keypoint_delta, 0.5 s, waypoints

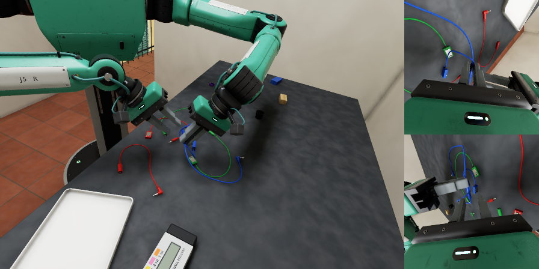R -38 366 477, 69 71 12, -71 70 -9, 29. L 7 386 448, -57 82 -8, -81 -57 -14, 10. Camera 468, 8 63 78, 99 -13 0

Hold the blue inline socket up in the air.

R500500500 L499501501507506501492495498
